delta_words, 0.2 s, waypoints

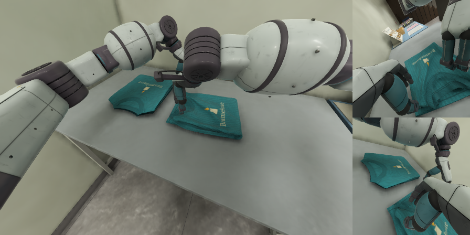R 16 316 383, -1 100 -1, -15 1 99, 48, tips 21 24 153, 30 92 155, 6 92 154. L 62 325 572, 0 100 0, -98 0 22, 52, tips 21 -22 153, 30 -94 154, 6 -94 154. Base. Head 2 46. Camera 1224, 0 72 70, 100 0 0

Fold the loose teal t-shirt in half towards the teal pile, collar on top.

R right 5 down 6 away 1 cw 8 tipright 1 close 1t500500500i500500500m500500500 L right 5 down 5 near 2 cw 1 close 1t500500500i500500500m500500500 B500500500
